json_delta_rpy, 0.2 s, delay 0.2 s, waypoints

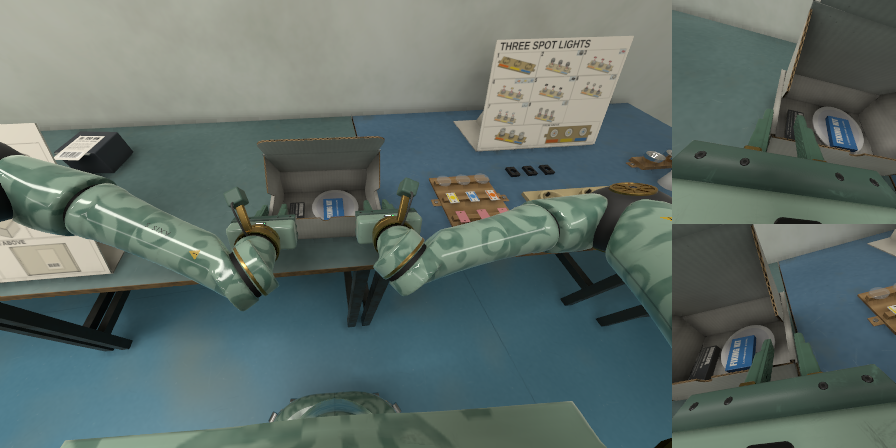R 514 -113 89, 90 0 -44, 0 -100 1, 30. L 510 108 93, 91 0 -42, 0 -100 1, 30. Base. Camera 181 -5 469, 60 -4 -80, -6 -100 0

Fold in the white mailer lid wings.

{"right": {"position": {"x": -21.0, "y": 9.0, "z": 16.3}, "rotation": {"roll": -0.1, "pitch": 0.1, "yaw": 0.0}, "grip": 0.36}, "left": {"position": {"x": -10.8, "y": 6.5, "z": 3.2}, "rotation": {"roll": -9.0, "pitch": 8.8, "yaw": -1.6}}, "base": {"forward": -0.1, "left": -0.4, "turn_left": 0.0}}
